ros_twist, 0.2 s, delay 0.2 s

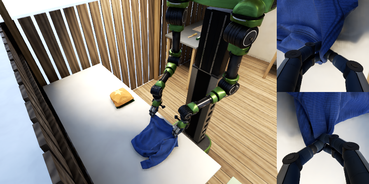R 390 -112 50, 50 9 -86, 86 10 51, 0, tips 0 -6 145, 12 3 148, -12 6 147. L 390 145 49, 50 -8 -86, -86 9 -50, 0, tips 0 6 146, 12 -6 148, -12 -5 147. Base. Camera 1004 590 1134, -43 -62 -66, -79 61 -5

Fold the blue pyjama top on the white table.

right_twist: {linear: {x: 0.000, y: 0.000, z: 0.000}, angular: {x: 0.00, y: 0.00, z: 0.00}}
right_gripper: {position: 0.000}
right_thumb: {thumb_x: 0.000, thumb_y: 0.000, thumb_z: 0.000}
right_index: {index_x: 0.000, index_y: 0.000, index_z: 0.000}
right_middle: {middle_x: 0.000, middle_y: 0.000, middle_z: 0.000}
left_twist: {linear: {x: 0.010, y: 0.001, z: -0.004}, angular: {x: 0.00, y: 0.00, z: 0.00}}
left_gripper: {position: 0.000}
left_thumb: {thumb_x: 0.000, thumb_y: 0.000, thumb_z: 0.000}
left_index: {index_x: 0.000, index_y: 0.000, index_z: 0.000}
left_middle: {middle_x: 0.000, middle_y: 0.000, middle_z: 0.000}
cmd_vel: {linear: {x: 0.000, y: 0.000}, angular: {z: 0.00}}
